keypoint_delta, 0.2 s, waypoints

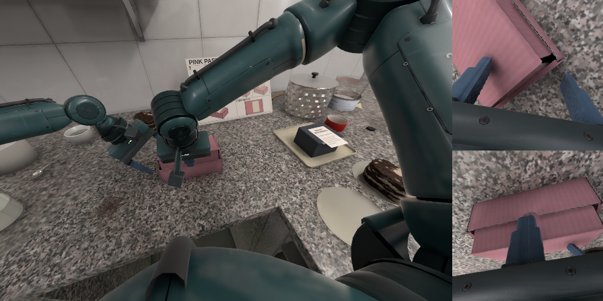R -103 313 298, -9 92 38, -97 0 -24, 0. L -210 336 335, 45 88 17, -57 43 -70, 85. Base. Head -15 42. Camera 413, 0 67 74, 100 0 0

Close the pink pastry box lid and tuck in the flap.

R542478489504500501496500499 L504521479491501546490488523 B500500500 E499500
